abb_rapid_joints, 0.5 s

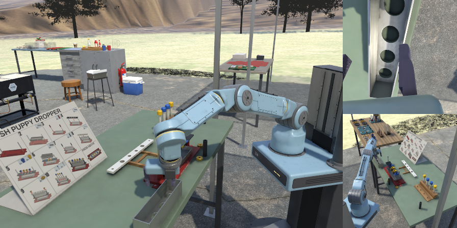R joints -23 64 16 41 -57 104 -74, 672 286 100, -5 -23 -97, -97 23 0, 71. Torso joints 514. Camera 799 1012 596, -17 -93 -33, -98 19 -2
MoveAbsJ [-23.0,64.1,16.1,41.1,-56.9,103.9,-74.3], vmax, fine, tool0;
g_MoveTo 71.3;
Set_torso [513.7];

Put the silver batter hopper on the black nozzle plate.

MoveAbsJ [-19.3,63.7,23.2,43.3,-48.8,91.6,-47.4], vmax, fine, tool0;
Set_torso [514.7];
